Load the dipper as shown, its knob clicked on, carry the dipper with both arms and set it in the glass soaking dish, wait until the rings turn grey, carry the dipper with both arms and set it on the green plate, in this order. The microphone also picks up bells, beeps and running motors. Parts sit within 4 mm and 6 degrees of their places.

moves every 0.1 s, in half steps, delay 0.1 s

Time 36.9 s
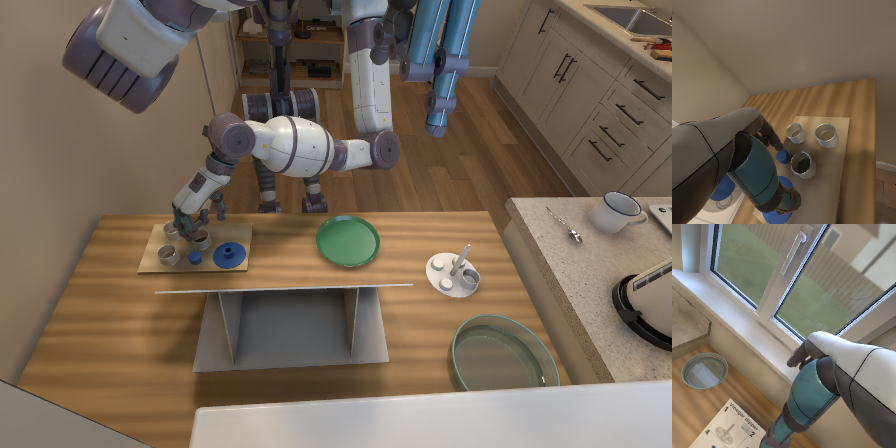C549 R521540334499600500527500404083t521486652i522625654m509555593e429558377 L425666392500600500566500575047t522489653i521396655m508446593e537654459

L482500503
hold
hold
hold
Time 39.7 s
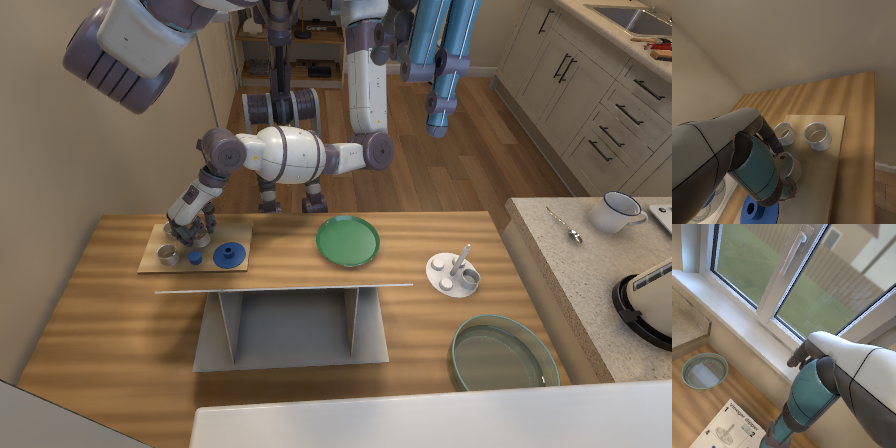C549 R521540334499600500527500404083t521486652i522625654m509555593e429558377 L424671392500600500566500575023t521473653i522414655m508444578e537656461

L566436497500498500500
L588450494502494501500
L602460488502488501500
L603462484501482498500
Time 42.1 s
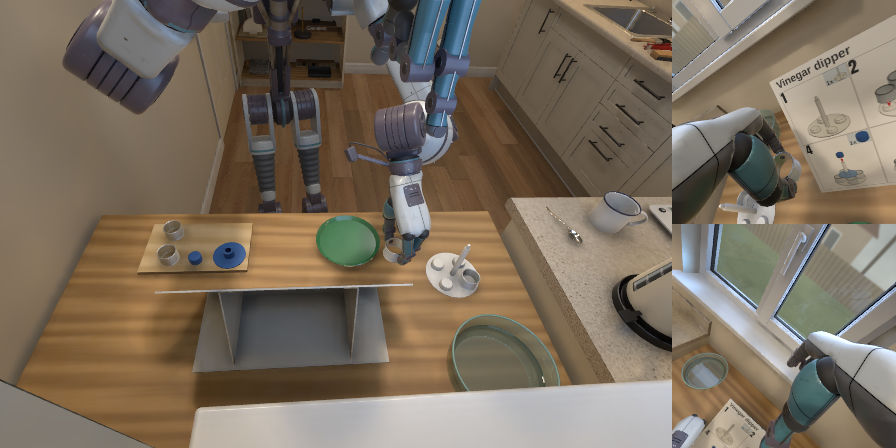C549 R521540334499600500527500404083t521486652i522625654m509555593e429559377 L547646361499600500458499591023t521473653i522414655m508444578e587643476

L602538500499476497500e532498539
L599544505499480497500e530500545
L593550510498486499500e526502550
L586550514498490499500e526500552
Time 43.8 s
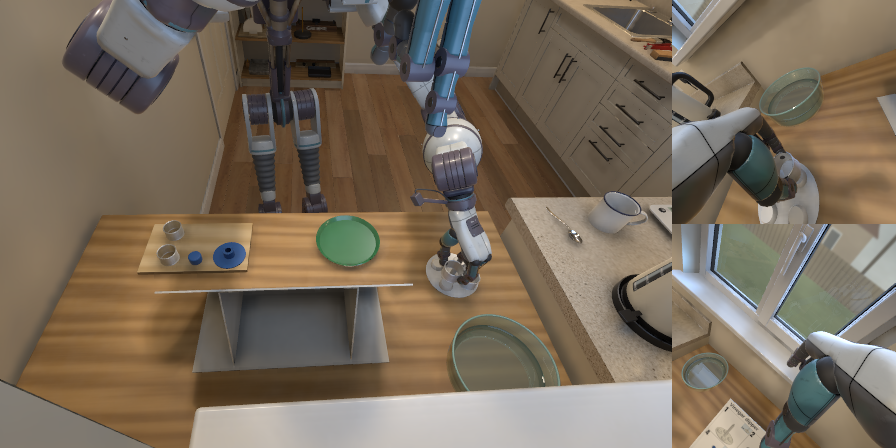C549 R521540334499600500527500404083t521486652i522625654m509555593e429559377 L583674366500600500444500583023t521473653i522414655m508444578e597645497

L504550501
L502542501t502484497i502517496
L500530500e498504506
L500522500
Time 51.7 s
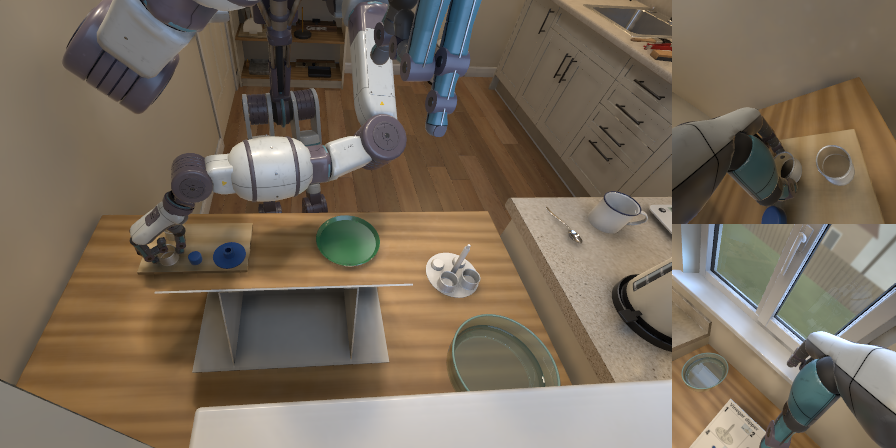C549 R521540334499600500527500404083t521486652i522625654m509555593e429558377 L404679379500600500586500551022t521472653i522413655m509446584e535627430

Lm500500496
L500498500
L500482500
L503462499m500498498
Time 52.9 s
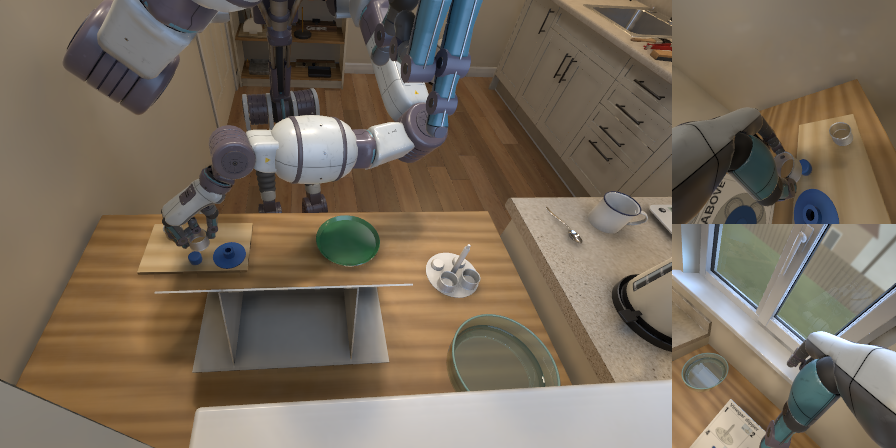C549 R521540334499600500527500404083t521486652i522625654m509555593e429559377 L434660378500600499586501551023t521472653i522413655m509444579e563618432

L612490510
L614496510
L614498512503498499500
L614500512
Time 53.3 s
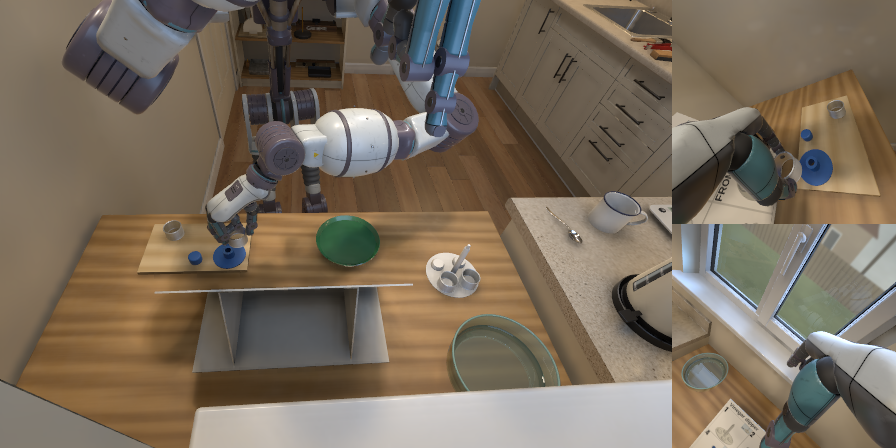C549 R521540334499600500527500404083t521486652i522625654m509555593e429559377 L460658380499600500585501553023t521472653i522413655m509444579e583615442

L611500513e585478558
L610502515e584476561
L613502514501498498500e580474565
L612506516e575476567
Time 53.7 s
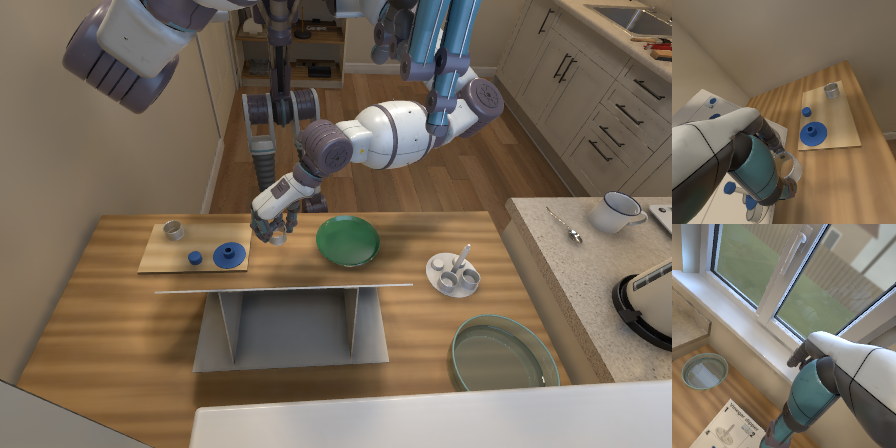C549 R521540334499600500527500404083t521486652i522625654m509555593e429559377 L481658383500600500585500553023t521472653i522413655m509444579e601611455

L611506513e570476570
L611506513502498501500e566474571
L612508511e562472571
L612510511e555472572
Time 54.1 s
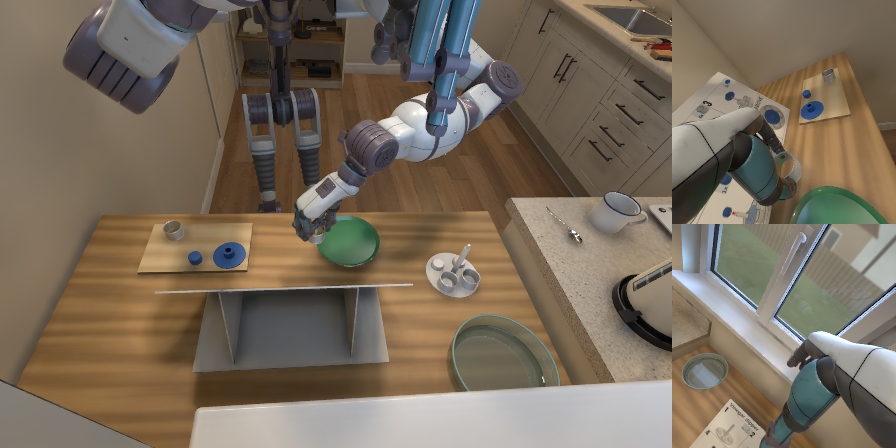C549 R521540334499600500527500404083t521486652i522625654m509555593e429559377 L504660385500600500584500554023t521472653i522413655m509444579e615605470

L610508511500498500500e550472570
L610508509e546472569
L610510509e539474564
L611510505501498498500e534472561
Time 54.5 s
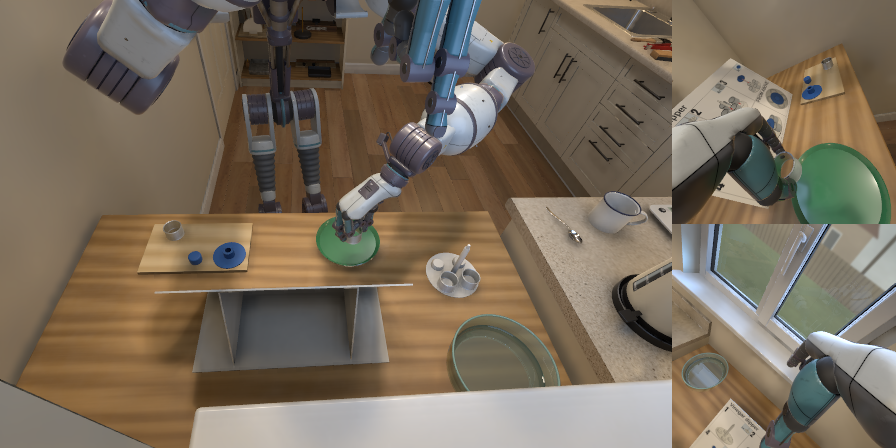C549 R521540334499600500527500404083t521486652i522625654m509555593e429559377 L527662387499600500584501555023t521472653i522413655m509444579e625600485

L612508503
L611510501
L610510496
L611510494502498501500
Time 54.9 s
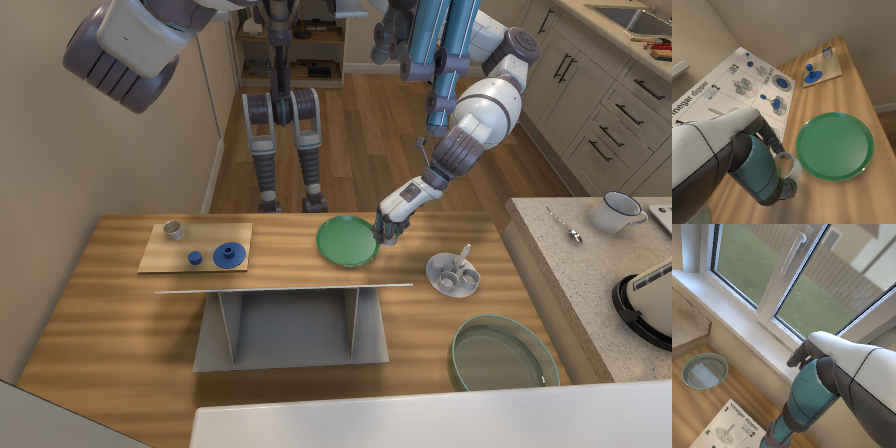C549 R521540335499600500527500404083t521486652i522625654m509555593e429559377 L550664387500600500583500556023t521472653i522413655m509444579e630595496

L610506490
L605506486e511484520
L589504484e506486508
L572504483e503492503
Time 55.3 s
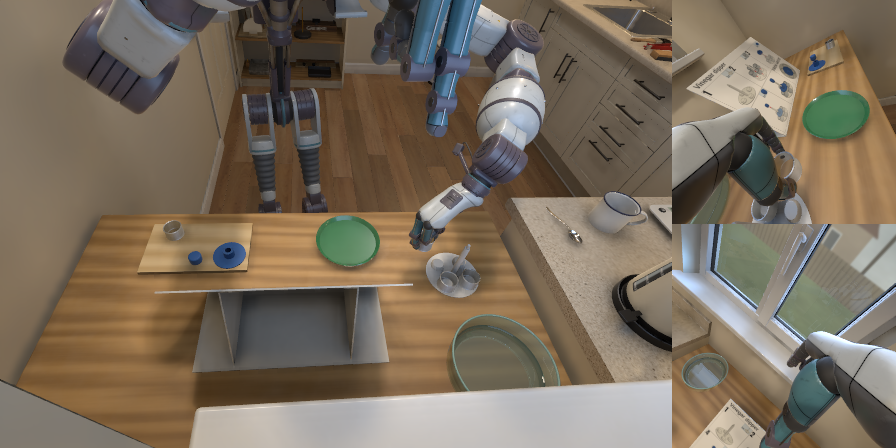C549 R521540335499600500527500404083t521486652i522625654m509555593e429559377 L572665384499600500583501556023t521472653i522413655m509444579e632592501

L553502485
L535504490
L517500493
L507498498499500497500
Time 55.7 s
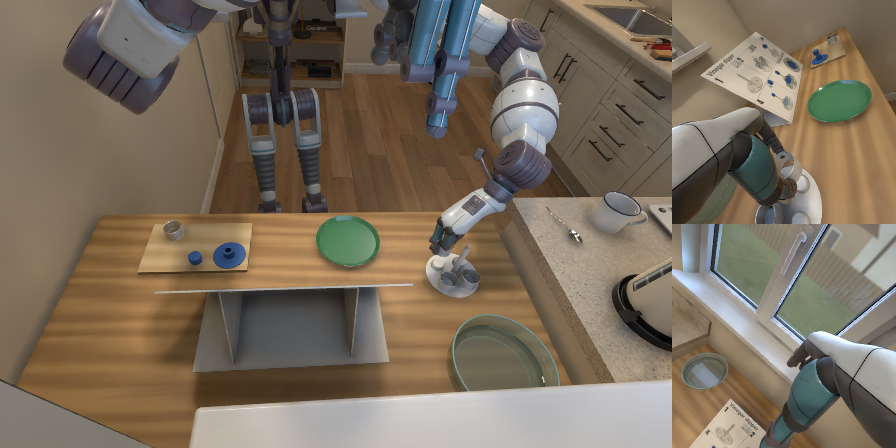C549 R521540334499600500527500404083t521486652i522625654m509555593e429558377 L580666382499600500583500556023t521472653i522413655m509444579e632592500

L500500500
hold
hold
hold
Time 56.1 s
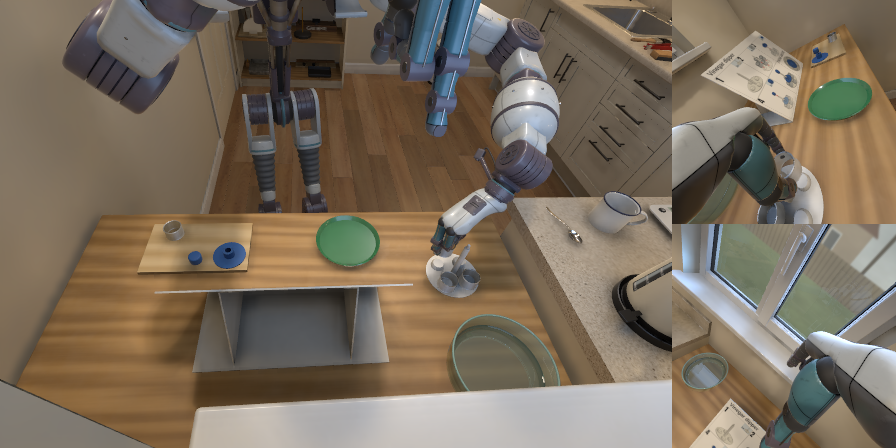C549 R521540335499600500527500404083t521486652i522625654m509555593e429558377 L580666382500600500583500556023t521472653i522413655m509444579e632592500

L503518499
L503538499
L503554499
L503556497
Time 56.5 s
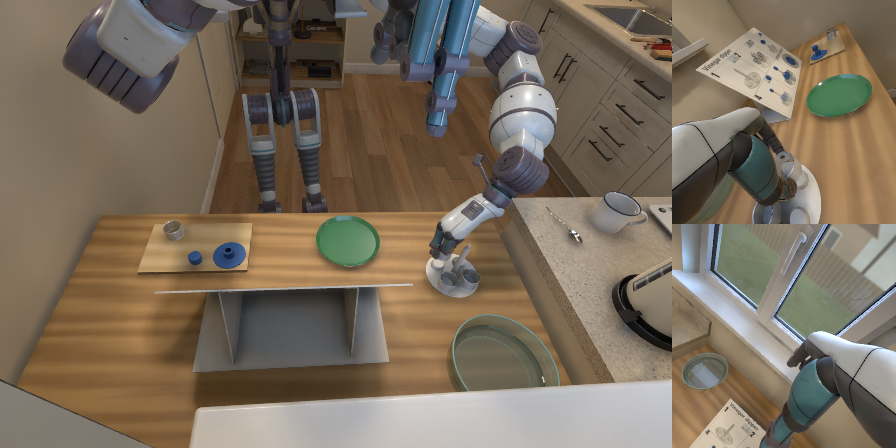C549 R521540334499600500527500404083t521486652i522625654m509555593e429559377 L581674381500600500583500556023t521472653i522413655m509444579e631595500

L503550499
L502542501
L499530502
L499520502e499502496
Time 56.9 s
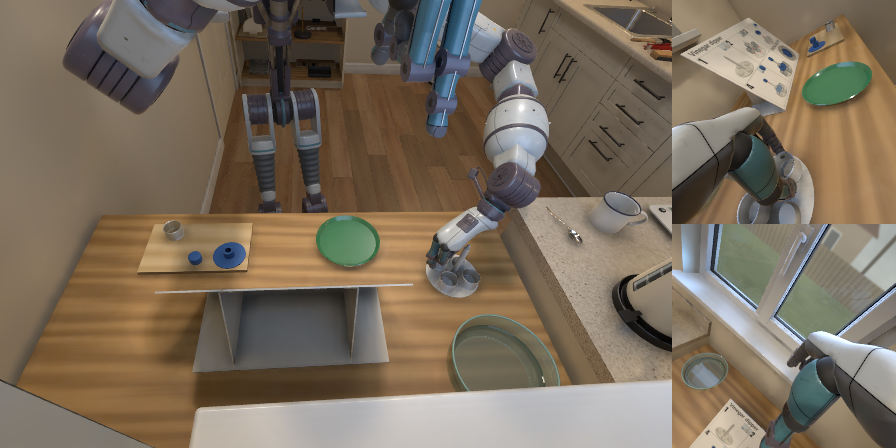C549 R521540334499600500527500404083t521486652i522625654m509555593e429558377 L581681381500600500583500556023t521472653i522413655m509444579e629599499

L500508500
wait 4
Lt501492499i501509499
L501500498t500501500i500501500
Li500499500
L500500500
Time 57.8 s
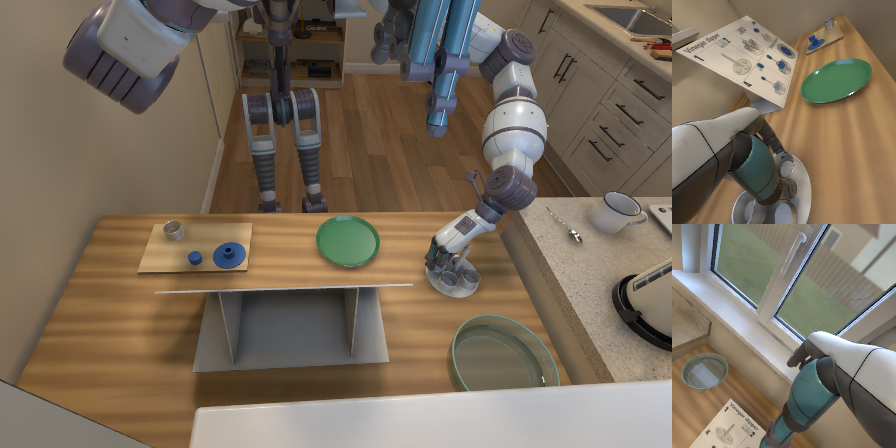C549 R521540334499600500527500404083t521486652i522625654m509555593e429559377 L581682381500600500583500556026t521475653i522412655m509444579e630599498

Lt500500499i500499500
Lt500501500i500499500
Lt500505500i499495500m500500501
L500496500t500508500i499490499m500501506
L500482500t500510500i499489499m500500507
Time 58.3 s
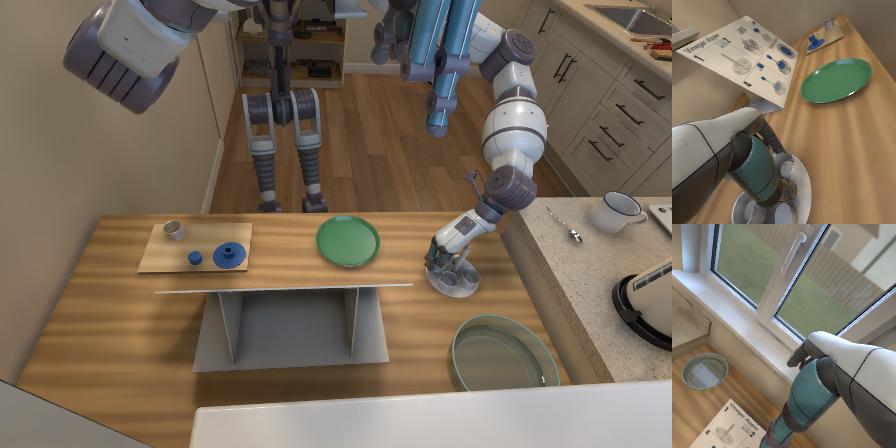C549 R521540334499600500527500404083t521486652i522625654m509555593e429559377 L581682381500600500583500556033t521478653i521406655m509444580e630598499

L497464501t500510500i500490500m500500507
L487444509i500493500m500500507
L471434518m500501506
L445438529i500499500m500501505
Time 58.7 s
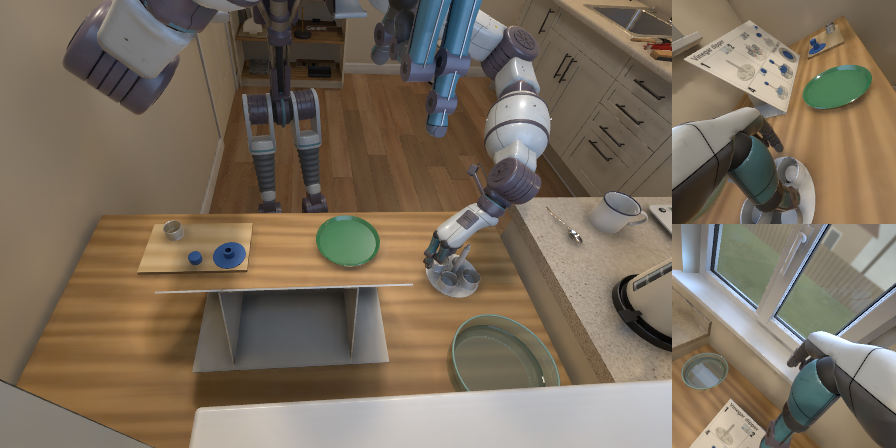C549 R521540334499600500527500404083t521486652i522625654m509555593e429559377 L579674382500600500583500556047t521488653i521396655m509445589e632594501

L423452539
L408466541m500500502e506484508
L401472536
L398478531
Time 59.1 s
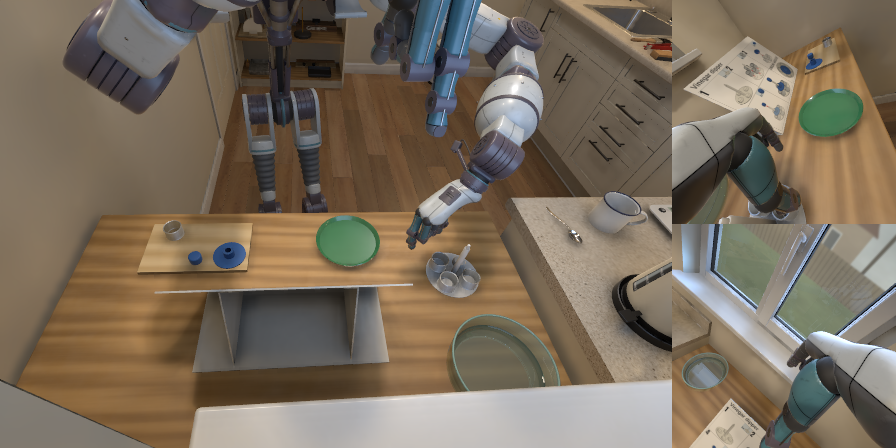C549 R521540335499600500527500404083t521486652i522625654m509555593e429558377 L563664390501600499583500556047t521489653i521396655m509446593e633591503

L397486529501502503500
L394488524
L394490519
L394494517500502500500e483520455
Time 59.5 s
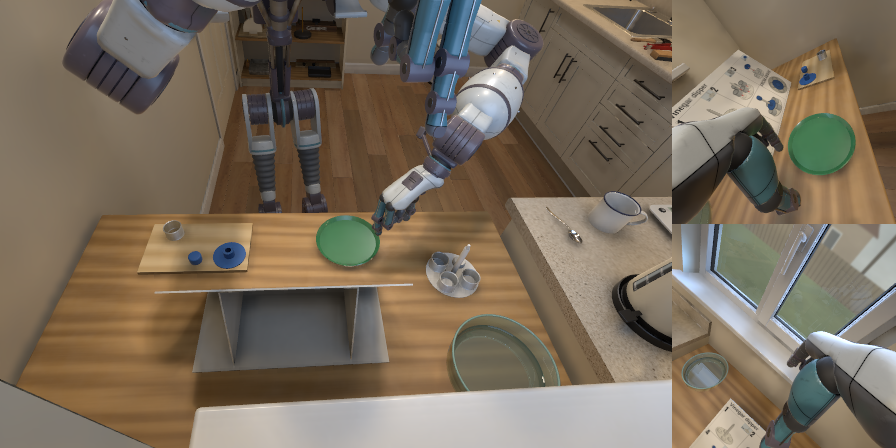C549 R521540334499600500527500404083t521486652i522625654m509555593e429558377 L541661396500600500583500556047t521489653i521396655m509445593e631595498

L393496515
L392496511
L391498508
L391502506502502501500
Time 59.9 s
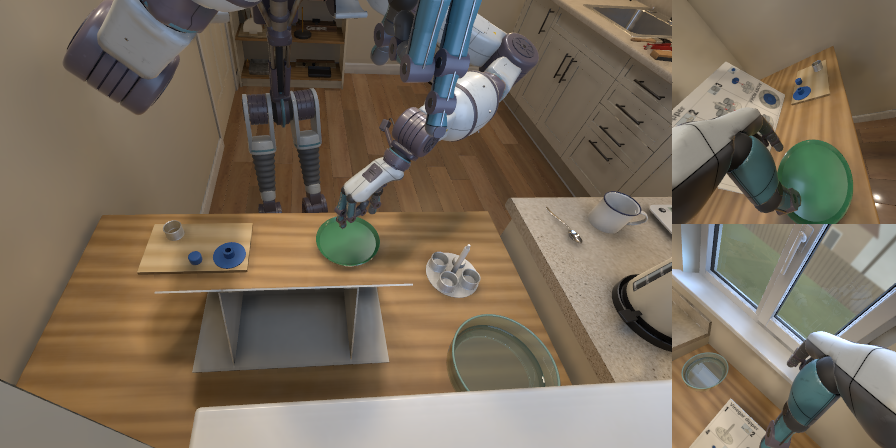C549 R521540334499600500527500404083t521486652i522625654m509555593e429559377 L519659399500600500583500555047t521489653i521396655m509445593e625601486

L392504504
L391504502500502500500e448538432
L391504502497502501500e442536432
L390504497497502501500
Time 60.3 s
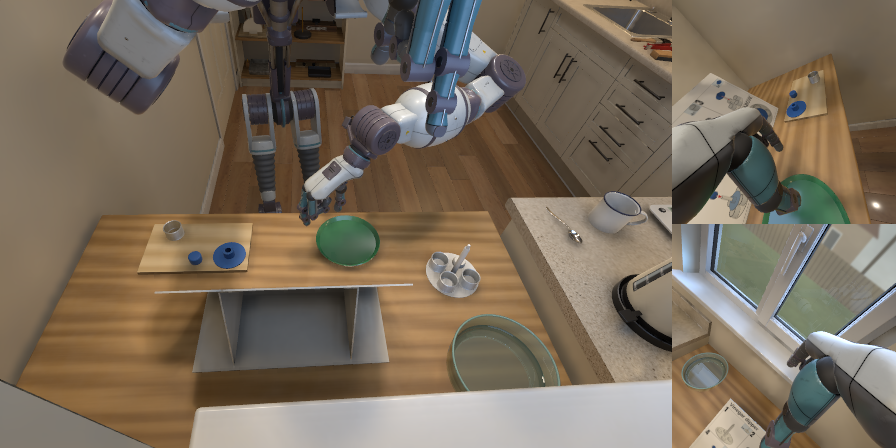C549 R521540334499600500527500404083t521486652i522625654m509555593e429558377 L496660400500600501584499554047t521489653i521396655m509445593e613610472

L392506498500502500500
L392506496500502500500
L392506496
L390510495
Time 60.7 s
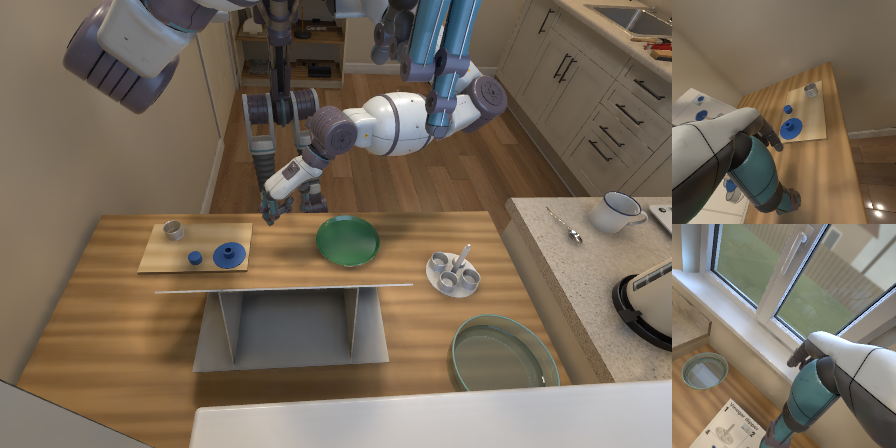C549 R521540334499600500527500404083t521486652i522625654m509555593e429558377 L473661400500600501585499553047t521489653i521396655m509445593e597618458

L391508494498502499500e416530440
L391508494e413524444
L393508494e411524449
L392510496499502502500e407524455
